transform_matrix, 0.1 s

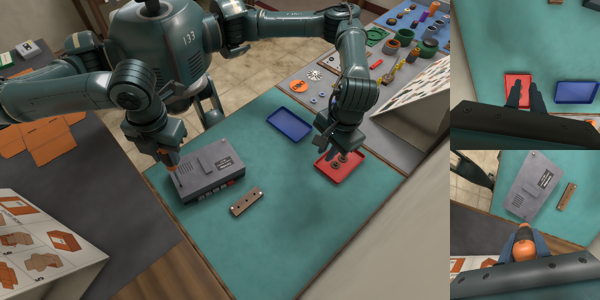R 419 -102 214, -1 1 -100, 64 77 0, 31. L 512 285 111, 0 0 -100, -100 -9 0, 18. Base. Camera 756 -77 676, -53 18 -83, 39 92 -5
right matrix: -0.768 0.640 -0.015 0.419 0.640 0.768 0.009 -0.102 0.017 -0.002 -1.000 0.214; gripper: 0.031
left matrix: 0.090 -0.996 -0.003 0.512 -0.996 -0.090 0.000 0.285 -0.001 0.003 -1.000 0.111; gripper: 0.018
base: 0.000 0.000 0.000

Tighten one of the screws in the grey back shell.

right matrix: -0.358 0.934 -0.008 0.419 0.934 0.358 0.015 -0.102 0.017 -0.002 -1.000 0.212; gripper: 0.001
